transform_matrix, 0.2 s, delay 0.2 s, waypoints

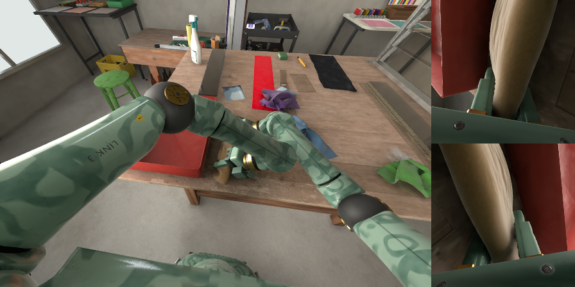R 552 17 31, 10 74 -66, 10 65 75, 26. L 438 32 26, 11 74 -67, -9 -66 -74, 19. Base. Head 8 52. Camera 182 10 490, 61 9 -79, 14 -99 0
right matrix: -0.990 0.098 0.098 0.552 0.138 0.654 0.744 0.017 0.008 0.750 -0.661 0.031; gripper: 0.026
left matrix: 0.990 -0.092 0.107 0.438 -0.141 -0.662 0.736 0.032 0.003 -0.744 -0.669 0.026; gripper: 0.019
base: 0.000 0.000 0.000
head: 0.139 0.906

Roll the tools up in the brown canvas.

right matrix: -0.989 0.110 0.104 0.552 0.150 0.651 0.744 0.017 0.014 0.751 -0.660 0.030; gripper: 0.016
left matrix: 0.988 -0.099 0.116 0.437 -0.152 -0.663 0.733 0.031 0.004 -0.742 -0.670 0.025; gripper: 0.009
head: 0.143 0.906
